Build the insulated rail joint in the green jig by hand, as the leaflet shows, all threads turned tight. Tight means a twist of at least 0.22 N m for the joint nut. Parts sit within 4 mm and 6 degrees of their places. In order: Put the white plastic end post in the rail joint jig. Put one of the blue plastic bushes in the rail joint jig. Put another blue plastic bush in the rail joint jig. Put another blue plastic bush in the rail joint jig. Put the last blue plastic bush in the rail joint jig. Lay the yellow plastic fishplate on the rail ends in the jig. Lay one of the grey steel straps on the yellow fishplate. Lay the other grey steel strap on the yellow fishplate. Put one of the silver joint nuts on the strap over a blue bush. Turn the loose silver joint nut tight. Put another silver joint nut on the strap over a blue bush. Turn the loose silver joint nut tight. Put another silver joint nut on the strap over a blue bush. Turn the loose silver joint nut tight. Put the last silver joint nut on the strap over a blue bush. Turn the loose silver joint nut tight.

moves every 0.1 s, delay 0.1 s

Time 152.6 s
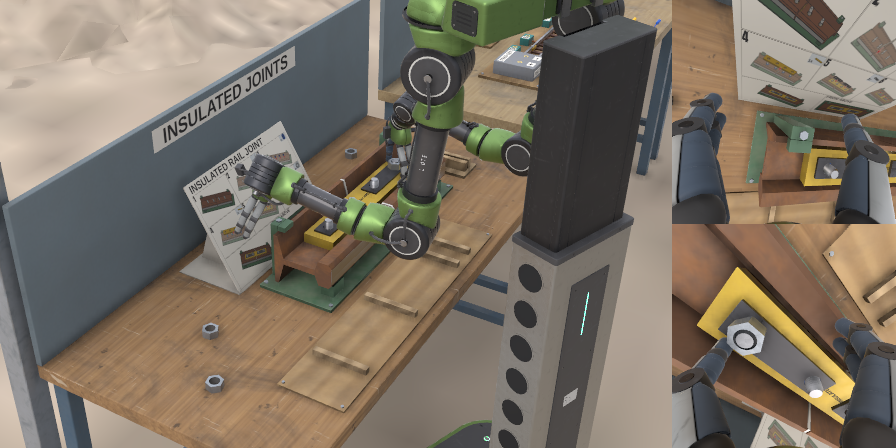C533 R545825827500600500534500406113t500433644i512563647m488563647e617773755 L454806741472588537543477587126t500575645i512426646m488427647e542776673

hold
Rt500502501
hold
Rt500503501
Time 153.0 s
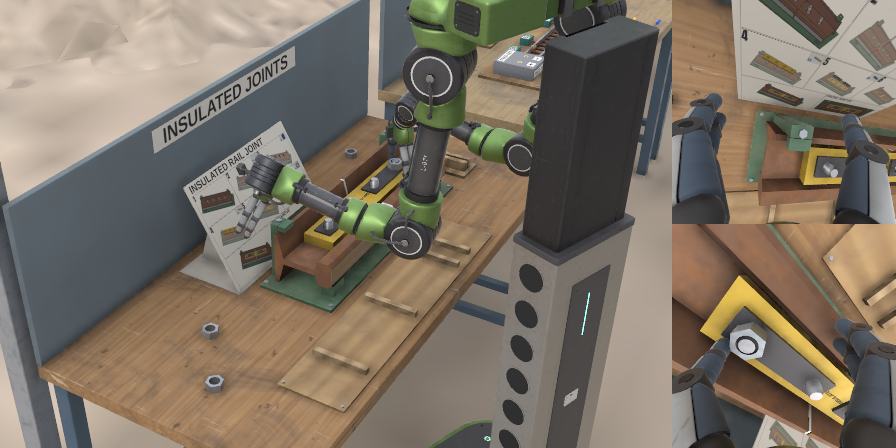C533 R546825827500600500533500406114t500432645i512563647m488563647e618773755 L455806741471588537543477587126t500575645i512426646m488427647e542776673

R506499500t500504501
R515499500t500504501
R522499496t500504501
R524500490t500504501
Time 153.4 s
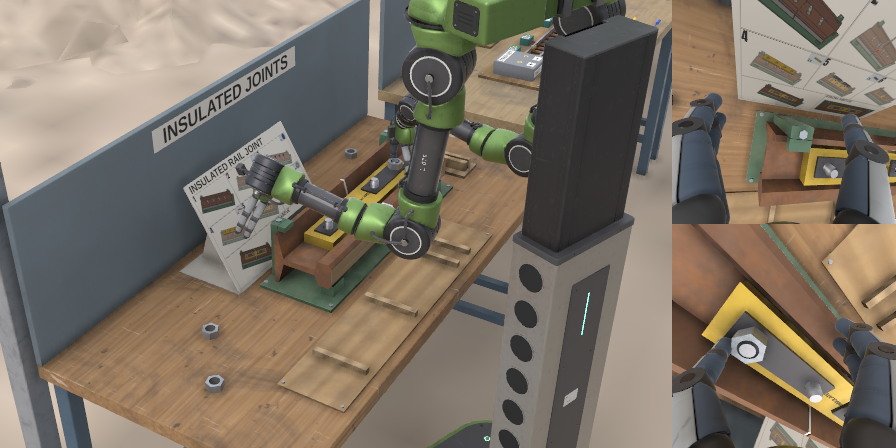C533 R548825828500600500533500406112t500434645i512563647m488563647e619773754 L454806741472588537543477587126t500575645i512426646m488427647e542776673

R521498487
R517495487t500506501
R511489490t500502501i500492500m500492500
R506482493t500499500i500488500m500488500
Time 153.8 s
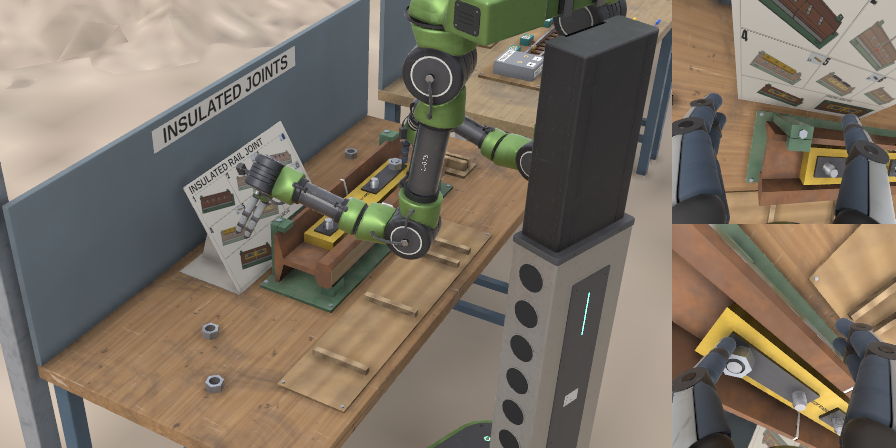C533 R555824824500600500533500406109t500437646i512563647m488563647e625775750 L455806741471588537543477587126t500575645i512426646m488427647e542776673

R499482500500499500500i500488500m500489500
R491486509500496500500i500488500m500488500
R485493516500494500500i500488500m500488500
R483497519500494500500i500488500m500488500
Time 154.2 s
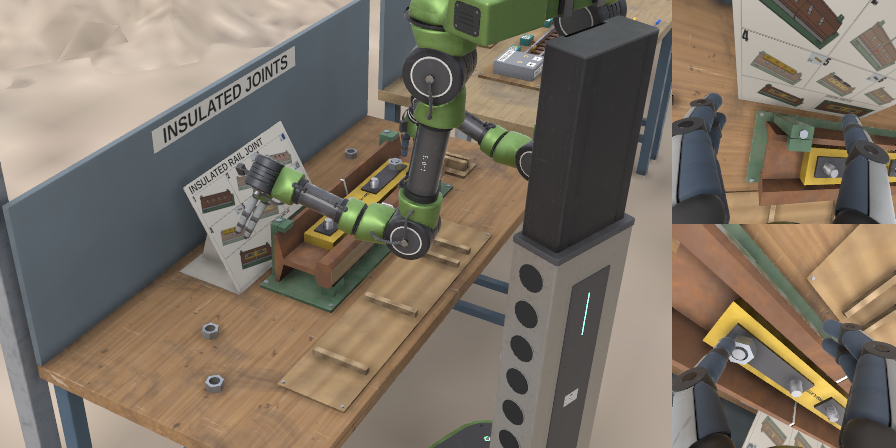C533 R554818825500600500535500407096t500435646i512548647m488548647e625775750 L455806741471588537543477587126t500575645i512426646m488427647e542776673

R483499519500494500500i500488500m500488500
R483499519500494500500t500501500i500493500m500493500
R483499519500493500500t500515502i500493499m500493499
R483499519500493500500t500503500i500497500m500497500
